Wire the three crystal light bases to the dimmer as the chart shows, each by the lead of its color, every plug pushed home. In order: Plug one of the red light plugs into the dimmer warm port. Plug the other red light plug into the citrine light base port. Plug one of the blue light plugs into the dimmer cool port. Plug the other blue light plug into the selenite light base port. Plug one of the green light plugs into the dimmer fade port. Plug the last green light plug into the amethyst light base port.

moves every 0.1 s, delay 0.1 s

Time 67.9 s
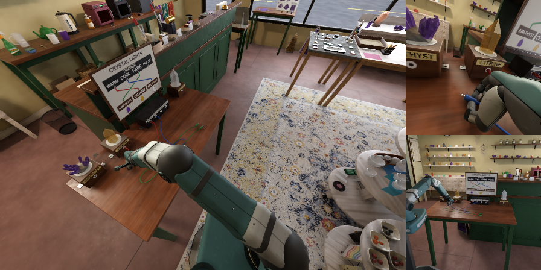C552 R396684343464591481454500589002t518534606i519557608m506544565e487583292

R522475508495507499500m500501498
R533481512493511499500m500501499
R542489515491514499500i500496498
R545494517491515499500t500502498m500500499
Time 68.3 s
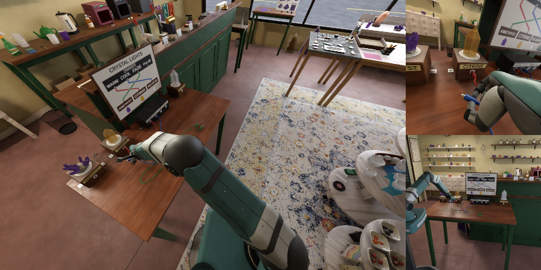C552 R412676349461589477470511595002t518534606i519557608m506545564e495572293

R546496518491515499500t500503498i501495498
R546497518491516499500t500504497i501494497
R545497517491516499500t500505497
R545496517491515499500i501493496
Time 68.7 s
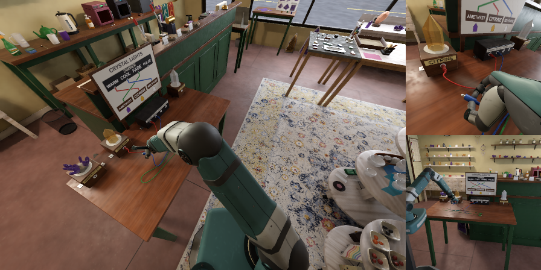C552 R429675355456587476491522597001t518534605i518557608m507545563e504565295

R544496517492515499500t500506497i501491496
R544497517492516499500i502491496
R543498517492516500500
R543497516493516500500
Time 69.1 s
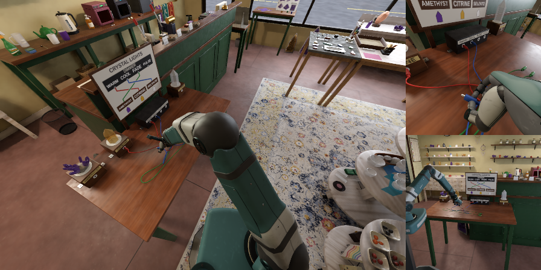C552 R447673362451584477514534593001t518535606i519556608m507545563e512560297

R543497516493516500500
R542497516493516500500
R540498515493515499500
R535498513494513500500
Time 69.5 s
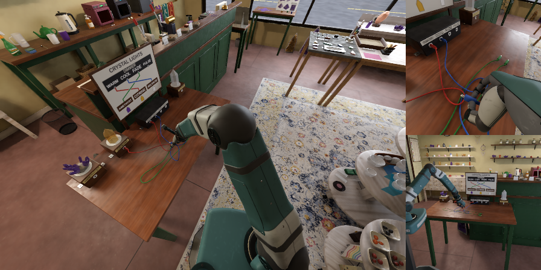C552 R465671368445582481536543583001t518534606i520556608m507545563e520556299

R529498511495511500500
R517499506497506500500t500505498i500493497m500501499
R506500503499502500500t501503499i500495498
R502501501t501502499i500496498
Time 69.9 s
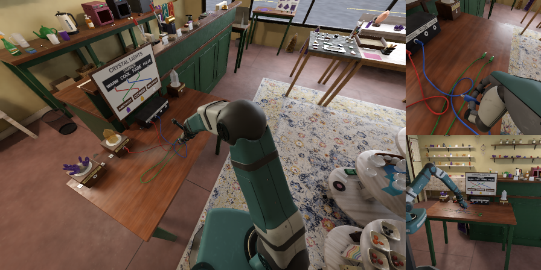C552 R472670371443581483544547576002t518534606i519557608m506545562e523555300

Rm500499501
hold
Rm500499502
B502500500
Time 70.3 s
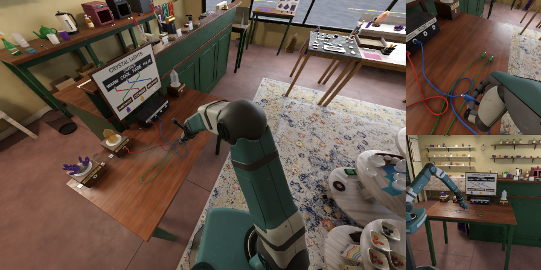C552 R472670371444581483544547576002t518534606i519557608m507544564e523555300

B507500501
B515500501
B523500501
B531500502
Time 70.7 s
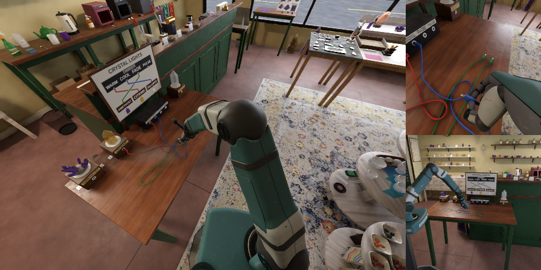C552 R472670372444581483544547576002t518534606i519557608m506544564e523555301

B539500503
B545500503
B551500503
B556500504
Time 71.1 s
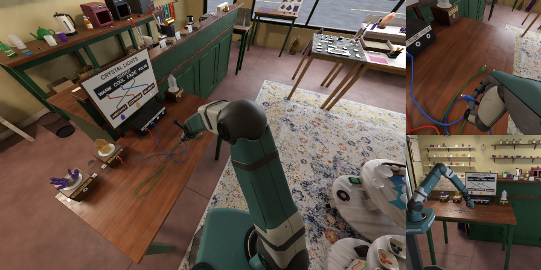C552 R472670372444581483544547576002t518534606i519557608m506544564e523555301

B561500505
B565500506
B567500506
B569500506
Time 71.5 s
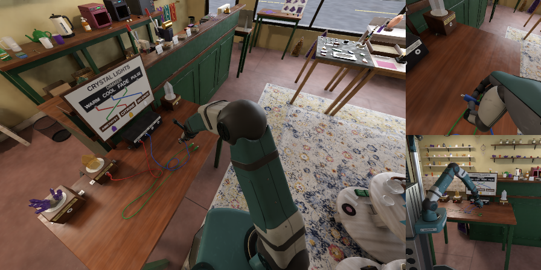C552 R472670371444581483544547576002t518534606i519557608m506544564e523555300

B570501506
B570501506
B570500504
B568500503
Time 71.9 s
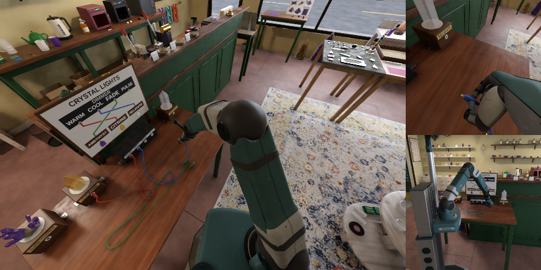C552 R472670371444581483544547576002t518534606i519557608m506544564e522555297

B565500505
B561500506
B556500505
B551500505
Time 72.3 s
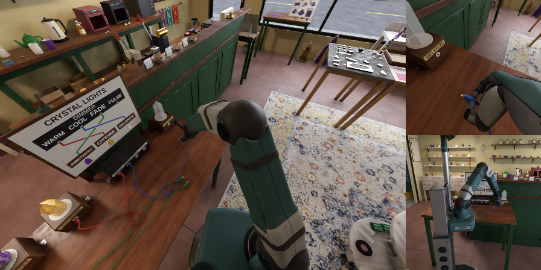C552 R472670371444581483544547576002t518534606i519557608m506544564e523555300

B545500504
B539500504
B532500503
B524500502
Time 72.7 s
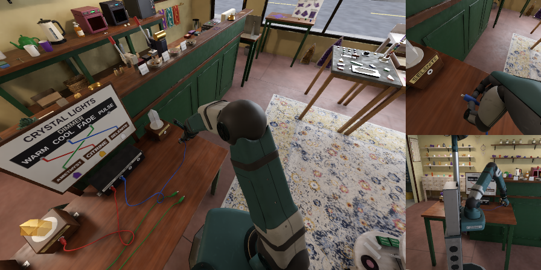C552 R472670371444581483544547576002t518534606i519557608m506544564e523555300

B516500501
B508500500
Rt499502499i501495497
hold
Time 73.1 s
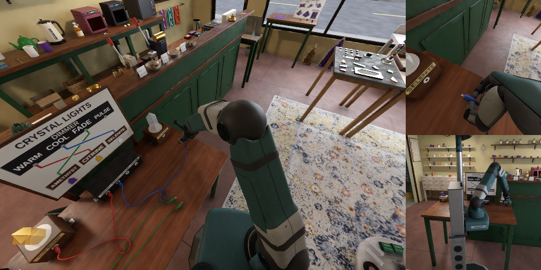C552 R472670371444581483544547576002t518534606i519557608m506544564e523555300

hold
hold
hold
hold
hold
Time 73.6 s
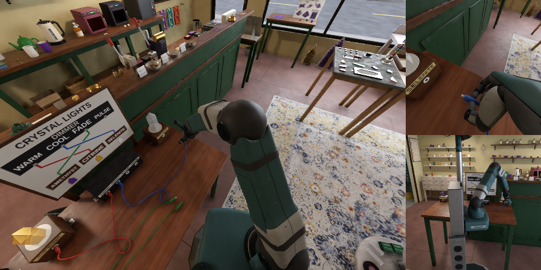C552 R472670371444581483544547576002t517534606i519556608m506544564e523555300

R497507500
R494512500500499500500
R493514500
R494511500
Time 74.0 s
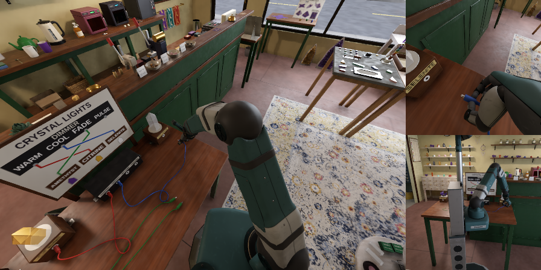C552 R470674371444581482544547577002t517534606i519556608m506544564e521558302

R497507500
hold
hold
R500500500
R497501501500500500500
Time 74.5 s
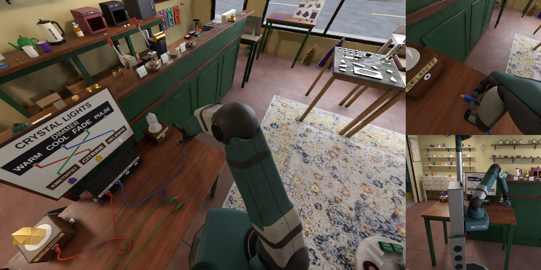C552 R469675372444581482544547577002t517534606i519556608m506544564e520559303

R489504507499501500500
R479508513497502501500
R470510518496504501500t501503498
R466511520496505501500t501504498i501494497m500500499
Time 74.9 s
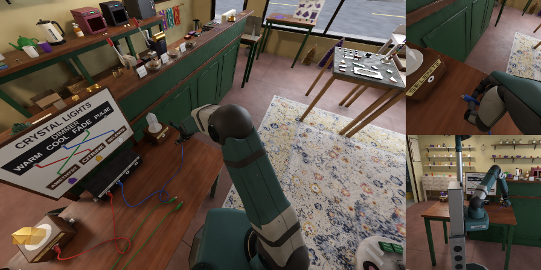C552 R463677375443580481545550574002t517534606i519556608m506544564e516566306

R469509518497503501500t501505498m500501499
R474507516498502501500i501493496
R480503513t500506497i501492496
R485501509t501507496i502492495m500500499
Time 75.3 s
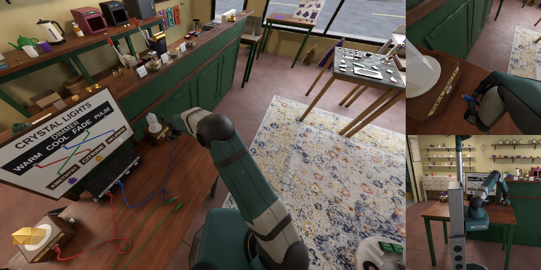C552 R450680383441579480548553570002t518534606i519556608m506545563e510577311

R492500505
R498501501t501506497i502493496
Rt500503499i500495498
Rt500502499i500496498m500500501
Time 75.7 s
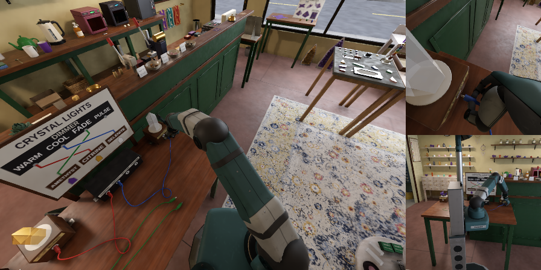C552 R447680385441578480548553570002t518534606i520556608m507545563e509579311

R500501500500499500500
R499501501
R498501502501499500500m500500501
R498501502501499500500
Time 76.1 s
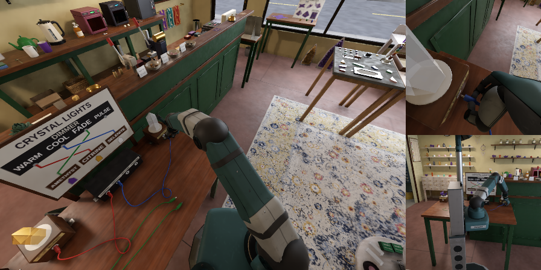C552 R446680385441579480547553570002t518534607i519556608m506545563e509579311

R497501502
R497501502
R497501502500500500500
hold
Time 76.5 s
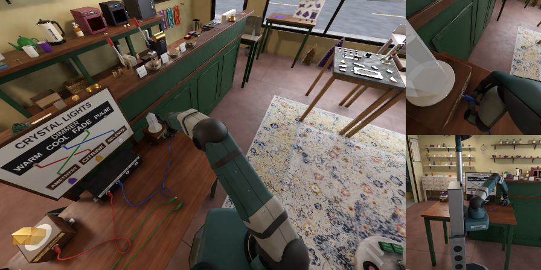C552 R445680386441579480547553571002t517534606i519556608m506545564e508580312

R498501500t501504498i501494497
Ri501494496m500500499
Rt501505498i501493496
Rt501508496i501491495
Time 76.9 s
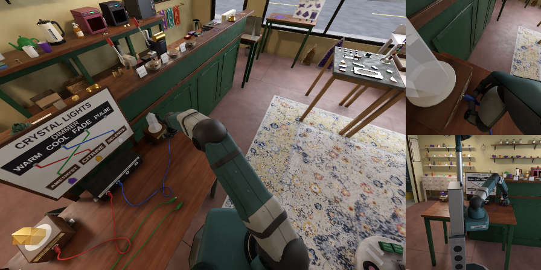C552 R445680386441579480547553571002t517534606i519556608m506545564e508580312

R498500501t502513493i503486492
R496500502t502516491i503484490
R495500502t503516491
R494499502i504483489
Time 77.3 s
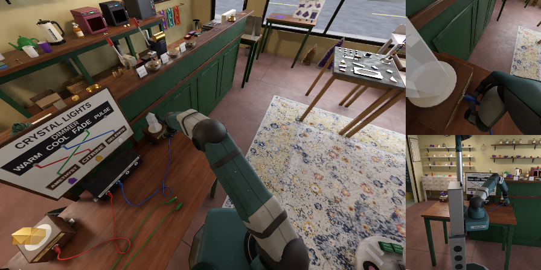C552 R444680386441578480547553571001t517535606i519556608m506545563e507581312

R494499503t503516492
R493499503
R493499503
R494499503
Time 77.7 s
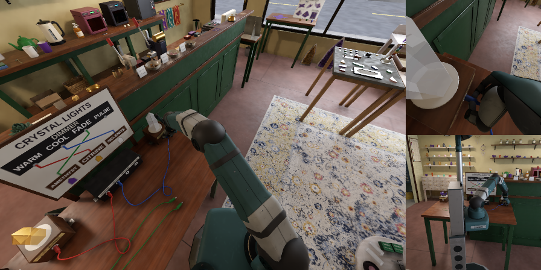C552 R443680387441578480547553571000t517535606i518556608m506545563e507582312

hold
R494499502
hold
hold
R497499501501499500500
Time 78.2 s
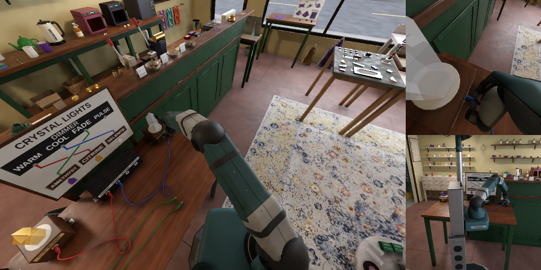C552 R442680387441578480547553570000t516535606i518556608m506545563e506583312

R499499499
R501499498
R502499497
R502499498
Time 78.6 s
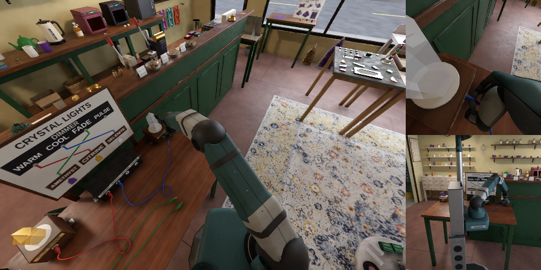C552 R443680386441578480546553571000t518535606i518556608m506545563e507581311

R502499499
hold
hold
R500500499t501508496i502490495
R499500500t499500500i500499500
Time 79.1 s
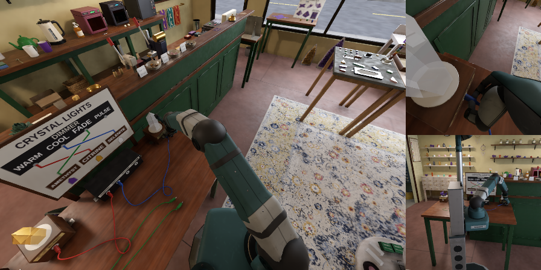C552 R444680386441579480546553571000t518535606i518556608m506545563e508581312

Rt500498500i500502500
R501500500t500496500i499504499
R506497499t500491500i499512499m500499503
R512492498500501500500t498478503i497524499m500499506
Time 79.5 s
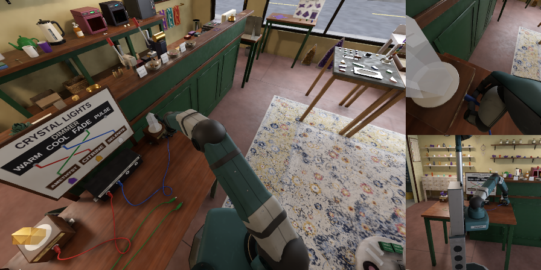C552 R444680387441579480546553571005t518532606i518560608m506545563e508580311

R521487492500502500500t496480511i497524510
R527484485500502500500t496484510i498515510m500500506
R532482476499499498500m500500505
R532482470499494496500i500502503m500500505
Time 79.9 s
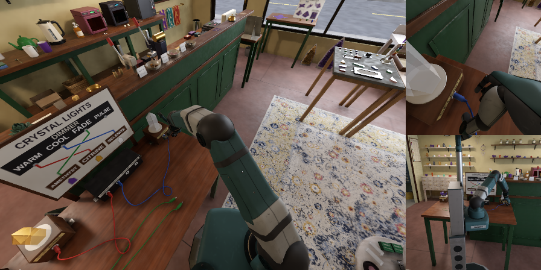C552 R453673382441579481548552571039t514510616i515585617m506544570e514567307

R525485468499484493500t499498501
R516490467498473489500t501499501
R507494470497468488500
R501496473496467489500
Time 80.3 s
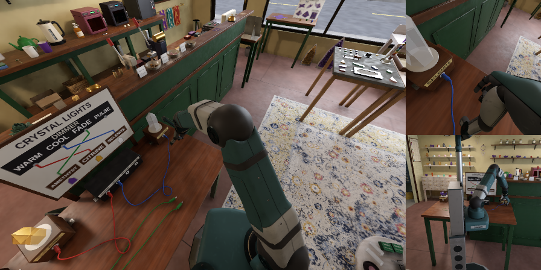C552 R464667367459584466532549581042t514508618i515586619m506544574e518558300

R498497475496466490500
R496499476496466491500
R496499477496466492500
R496499477495466492500
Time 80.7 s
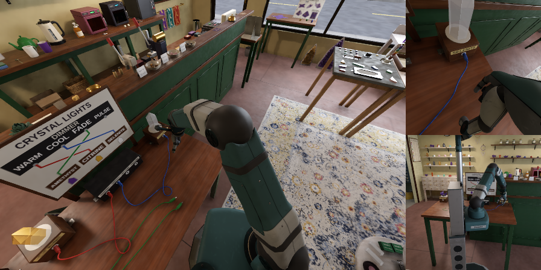C552 R464666356494586449495551586042t515508618i515586619m506544574e515558298

R496500476495466493500
R495500476495466494500
R496499476495466495500
R497499476494466495500
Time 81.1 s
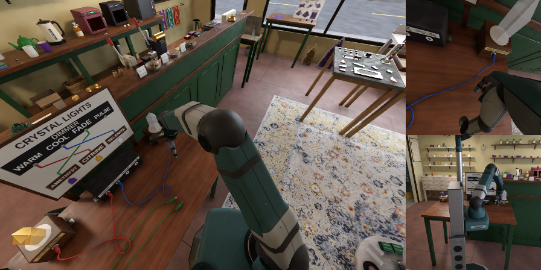C552 R464665345530581449459559570042t515508618i515586619m506544574e511559296

R497500476493466495500
R497500476493467496500
R498500476493467497500
R499500476492466497500
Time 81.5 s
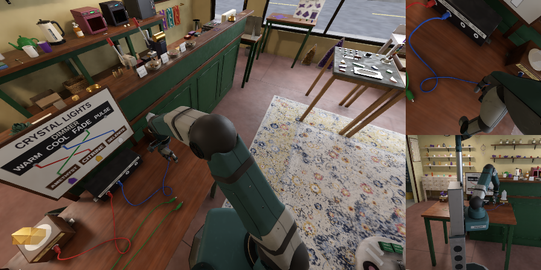C552 R464664335557574465435567536042t515508618i515586619m506544574e507560293

R499500475492466497500
R499500476492467498500
R499500476491467498500
R500500476490467498500
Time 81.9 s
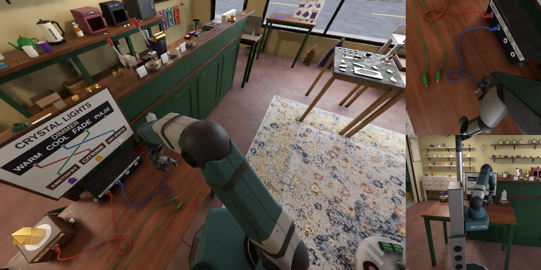C552 R464664325572569490430571491042t515508618i515586619m506544574e503560289

R501500476490467498500
R501501476490468499500
R501502476489468499500
R501503477488468498500
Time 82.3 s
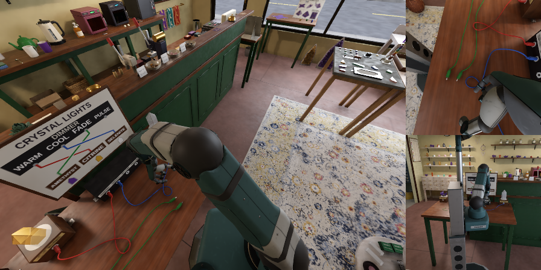C552 R463664315571568517447568449042t515508618i515586619m506544574e499559283

R502504477487468498500
R503505477487468499500
R503505477487468500500
R502506478486469499500
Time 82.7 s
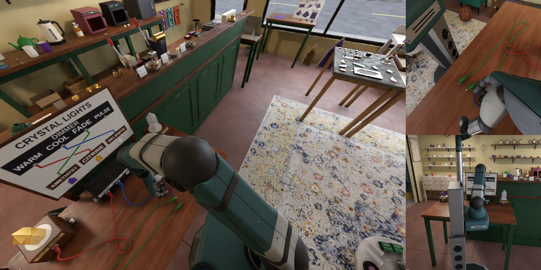C552 R463665305559572537482556419042t515508618i515586619m506544574e496559277

R502508478485469499500
R503510478484469499500
R503510479484470499500
R502510479483470499500
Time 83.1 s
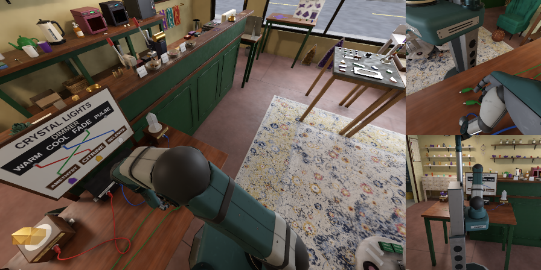C552 R464669294538582543530533411042t515508618i515586619m506544574e493560272

R502511479483471498500
R502511480483473498500
R501510483484476499500
R501509485486479499500
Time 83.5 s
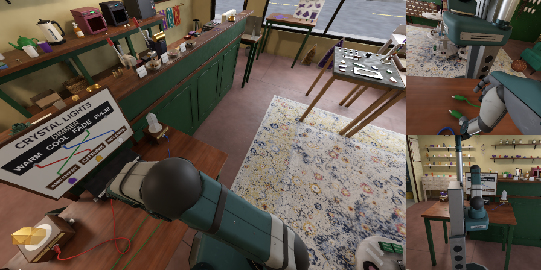C552 R464673286525590535562513423042t515508618i515586619m506544574e489563268

R501507488488484499500
R501505491491488499500
R501503496495494499500
hold
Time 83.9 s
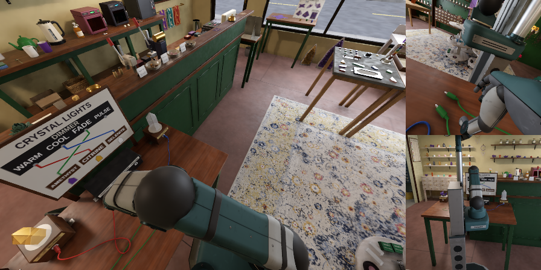C552 R464676280520595525578500438042t515508618i515586619m506544574e487564266

R500501501500500500500
R500501500
R502502500
R510504503499501499500
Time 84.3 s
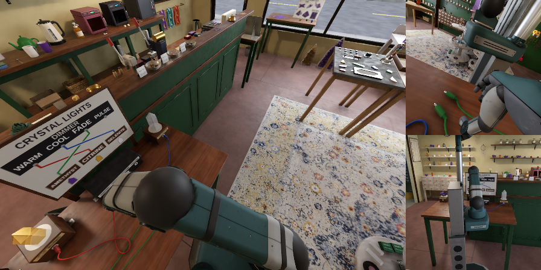C552 R464676280520595525579500438042t515508618i515586619m506544574e487564266

R520506507497501499500
R526508509496502498500
R526510509497503498500
R519513507498503498500
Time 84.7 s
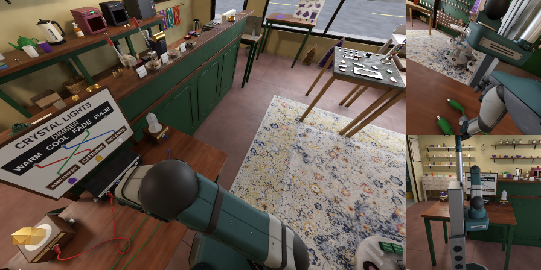C552 R474679284523595520577495436042t515508618i515586619m506544574e489563271

R512515505498502498500
R506514502499501498500
R502511501
R501507500500500499500
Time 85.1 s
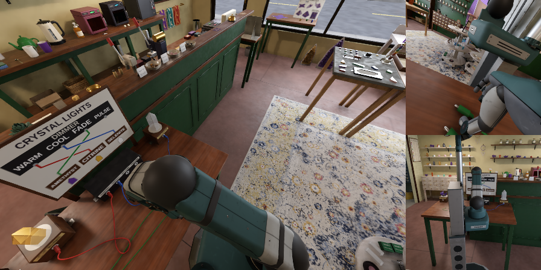C552 R477685285526595517575492434042t515508618i515586619m506544574e488567274

hold
Rt500499500
hold
Rt500502497i500495493
R502504500t500505493
R503506500t500505492i501495492
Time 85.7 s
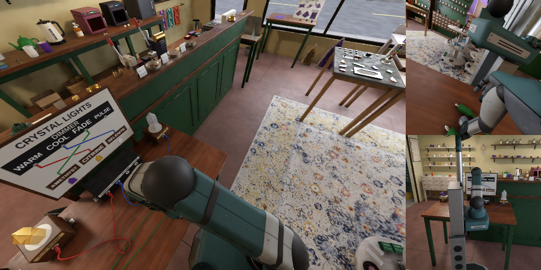C552 R477685285526595517575492434040t515508617i515583616m506544574e487568274

R504506499t500505493i501496494
R503506498t501505495i501496496
R502505498i501496497
R502505499t501505498i501496499
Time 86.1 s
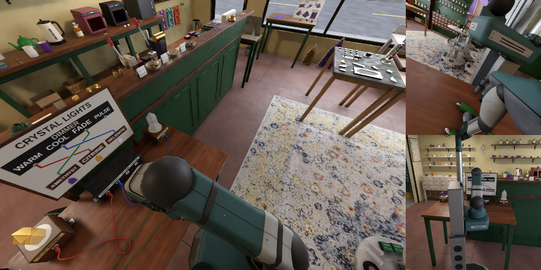C552 R479688284526595517575491434031t516515608i516578608m506544574e486569274

R500504501t501505499i501495500
R499502502500500501500t500505499i500495500
R498502502501501502500t500504500i500495500
R498503501502501503500t500503500i500495500
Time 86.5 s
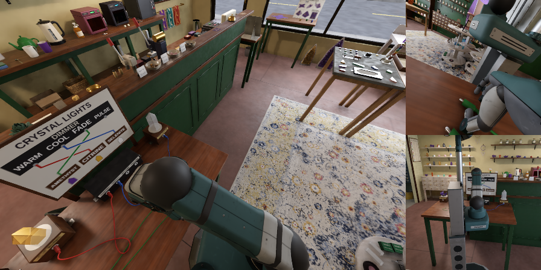C552 R479689285525595517575492434023t516520606i517572608m506544574e487569274

R497503501503501503500i501495500
R497502501503502503500t500501500i501495500
R498502502t500503500i501495500
R498502502501501502500i500495500
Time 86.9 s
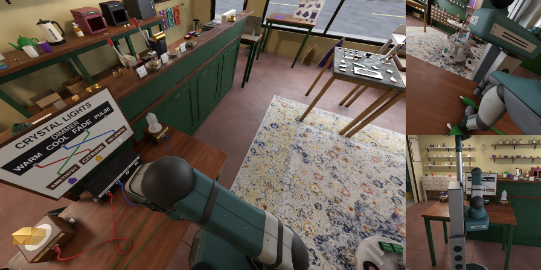C552 R477689285522595521574498432016t517524606i518566608m506544574e487568274

R498502502t500504500i500495500
R498502501t500503501i500495500
R498502501t501504501i501495500
R498502501500501500500i501495500
